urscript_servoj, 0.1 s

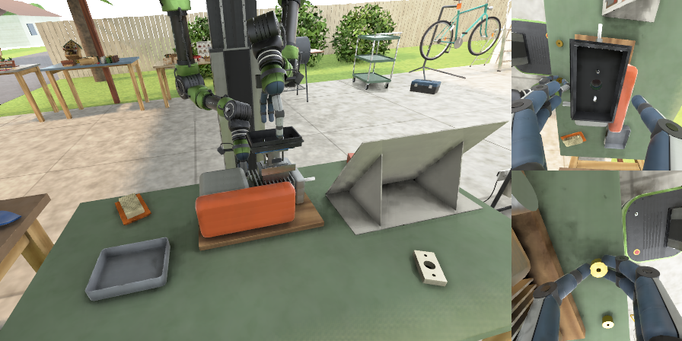R joints -28 -9 98 -24 -57 -140, 433 -78 30, -2 0 -100, -100 9 2, 14, tips 0 -15 145, 12 15 146, -12 16 146. L joints -27 23 101 -18 -87 -157, 585 -3 279, 1 0 -100, 100 0 1, 103, tips 0 61 146, 12 -60 147, -12 -60 147. Torso joints 672. Base. Camera 1222 -173 532, -84 15 -52, 21 98 -6
servoj([-0.4837, -0.1561, 1.7132, -0.4207, -0.9979, -2.4427]) # right
rq_move(227) # right
set_thumb([0.000, -0.015, 0.145]) # right
set_index([0.012, 0.015, 0.146]) # right
set_middle([-0.012, 0.016, 0.146]) # right
servoj([-0.4797, 0.3975, 1.7677, -0.3058, -1.5205, -2.7444]) # left
rq_move(46) # left
set_thumb([0.000, 0.061, 0.146]) # left
set_index([0.012, -0.060, 0.147]) # left
set_middle([-0.012, -0.060, 0.147]) # left
set_torso([0.672])
set_base([0.000, 0.000, 0.0000])

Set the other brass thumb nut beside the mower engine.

servoj([-0.4851, -0.1545, 1.6924, -0.4268, -0.9809, -2.4316]) # right
rq_move(255) # right
set_thumb([0.000, -0.003, 0.140]) # right
set_index([0.012, 0.004, 0.142]) # right
set_middle([-0.012, 0.005, 0.142]) # right
servoj([-0.4796, 0.3727, 1.7395, -0.3070, -1.4700, -2.7285]) # left
rq_move(45) # left
set_index([0.012, -0.060, 0.146]) # left
set_base([0.000, 0.000, -0.0002])
